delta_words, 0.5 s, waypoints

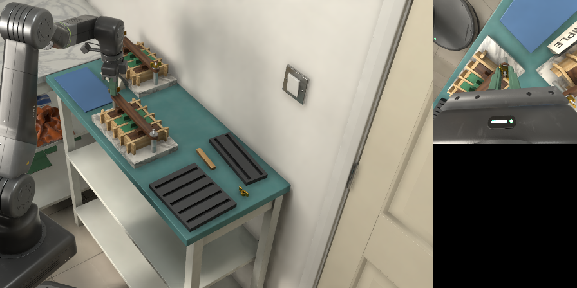R -258 1124 1506, 0 100 -1, 9 1 100, 15. Base. Camera 1234, 5 66 75, 100 -7 0

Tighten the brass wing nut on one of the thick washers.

R right 0 cw 35 close 7 B500500500
